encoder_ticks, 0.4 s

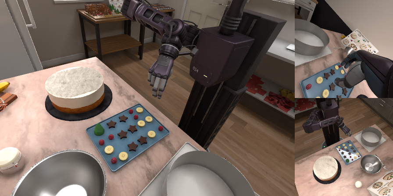R joints 112 27 -91 127 67 -68 77, 416 66 202, 11 10 -99, 82 54 15, 36, tips 13 15 104, 19 64 105, 5 65 105, -8 34 55, -18 33 50. Torso joints 614. Base. Camera 705 366 527, -47 -59 -66, -83 54 11
3325,2354,1011,3494,2813,1270,2919,36,13,15,104,19,64,105,5,65,105,-8,34,55,-18,33,50,614,0,0,2048

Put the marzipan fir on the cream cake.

3410,2508,948,3523,2945,1263,2843,46,13,10,105,20,68,105,5,68,105,-8,34,56,-18,33,51,613,0,0,2048
